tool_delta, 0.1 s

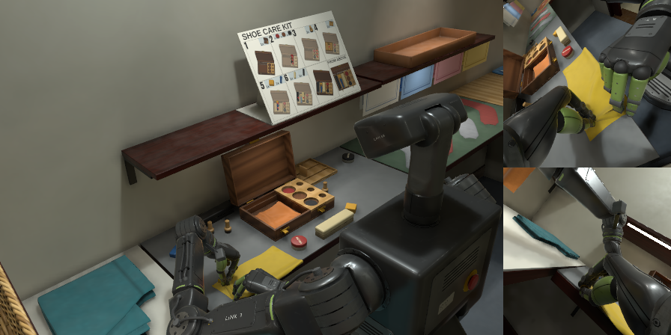R -96 897 904, -64 70 30, -64 -71 29, 0, tips 14 36 125, 24 47 125, 7 49 126, -10 43 56, -22 42 51. L -130 897 976, -10 99 -9, -76 -13 -63, 0, tips 15 -39 126, 23 -46 124, 7 -50 126, -10 -40 64, -21 -39 58. Base. Camera 913, -3 48 88, 100 6 0

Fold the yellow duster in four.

R500500500500500500501t502512496i498495498m499494497r500500500l500500500 L501501504500501500500t502475491i498505498m498511494r500500497l501500498 B500500500
